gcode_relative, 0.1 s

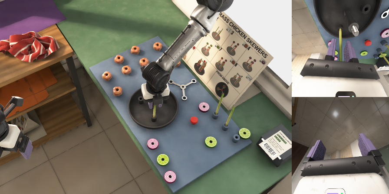R 598 19 396, 0 0 -100, 0 100 0, 94. L 243 383 153, 0 0 -100, -34 94 0, 25. Base. Camera 917 436 1219, -54 -7 -84, -13 99 0

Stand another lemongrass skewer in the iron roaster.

G4 P0
